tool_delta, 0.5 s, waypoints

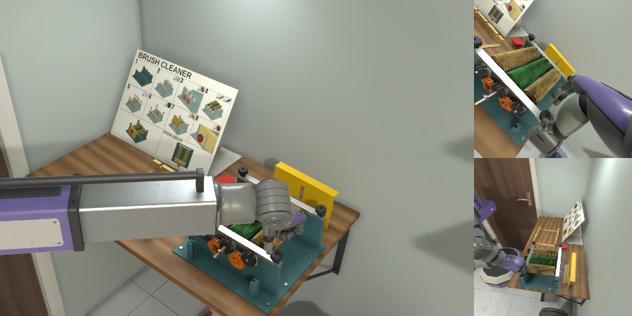R 119 786 774, -3 100 -2, 44 3 90, 37, tips 16 21 122, 23 73 123, 7 73 123, -9 32 78, -19 32 71. Base. Camera 955, 3 59 81, 100 -5 0

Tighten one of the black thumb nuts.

R491499510497498494501t500499500i500500500r500500499l500500501 B500500500
